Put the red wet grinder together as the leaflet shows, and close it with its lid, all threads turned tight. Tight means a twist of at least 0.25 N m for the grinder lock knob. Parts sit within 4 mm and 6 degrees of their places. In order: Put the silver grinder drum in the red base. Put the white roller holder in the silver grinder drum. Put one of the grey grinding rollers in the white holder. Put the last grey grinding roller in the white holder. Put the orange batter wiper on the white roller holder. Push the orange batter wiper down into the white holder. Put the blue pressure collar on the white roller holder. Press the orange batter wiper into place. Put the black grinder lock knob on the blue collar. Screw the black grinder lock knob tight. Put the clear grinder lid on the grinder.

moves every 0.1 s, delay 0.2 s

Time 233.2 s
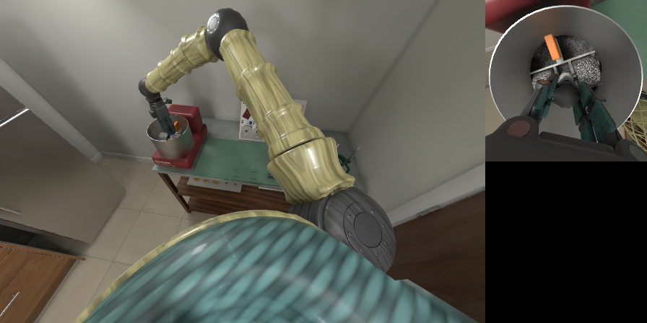C552 R391655428500600499557499418038e484537383 E461552

R495499498500542501500
R496498498500521500514
R496498497500491500500
R497499498501467500500e506505505
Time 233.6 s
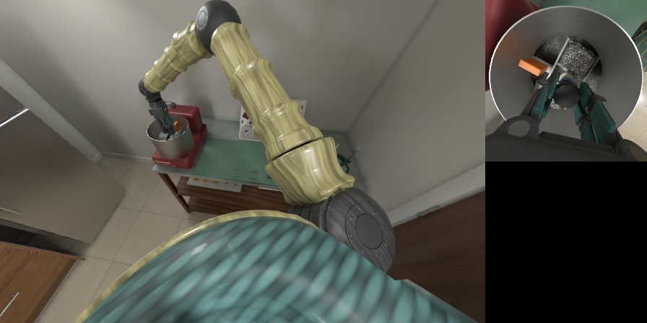C552 R391655428500600499504499400042e480534380 E461552

R500500500500454500500
R501500500500449500500
R502500501500448500500
R501500500500448500500
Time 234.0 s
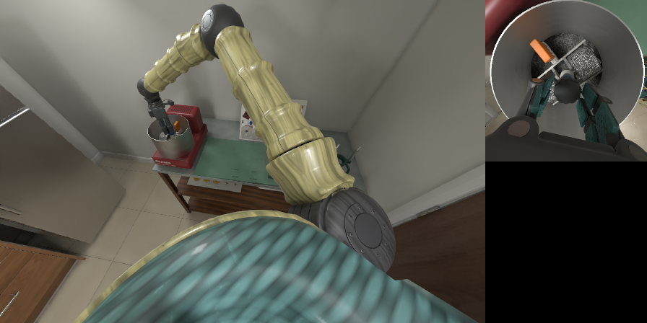C552 R390655427500600500562500421052e485538383 E461552

R500500500500448500500
R499500499500447500500e508510506
R499500499500447500500
R499499500500448500500
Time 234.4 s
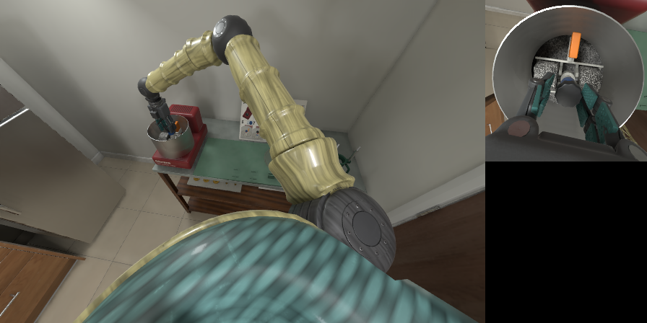C552 R390655427500600500598500480052e489542387 E461552

R500500500500448500500
R501501499500448499500
R500500499500447499500
R500500500500447500500
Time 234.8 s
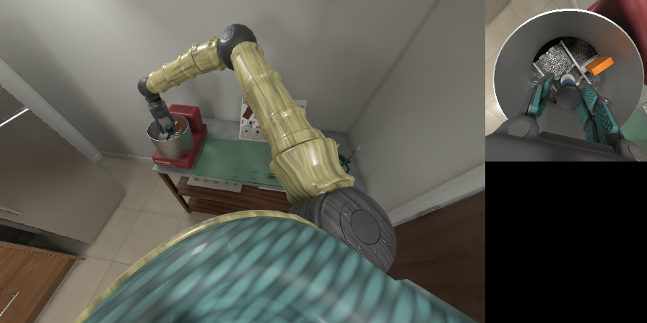C552 R390655427500600500582500557052e492547389 E461552

R500500500500448500500
R500500499500448500500
R500500499500447500500
R500500500500448500500
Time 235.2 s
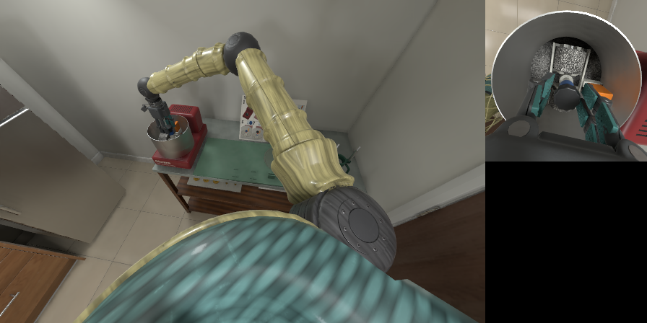C552 R390655427500600500516500599052e496552392 E461552

R500500500500449500500
R500500499500450499500
R500500499500450500500
R500500500500450500500
